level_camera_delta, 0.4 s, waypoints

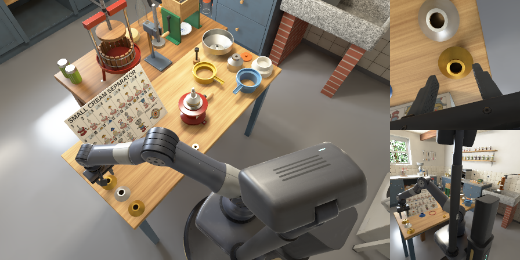R -377 1081 403, 0 100 0, -66 0 -75, 54. Base. Camera 1155, 1 86 51, 100 -1 0

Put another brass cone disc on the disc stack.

R496516496500499500500 B500500500
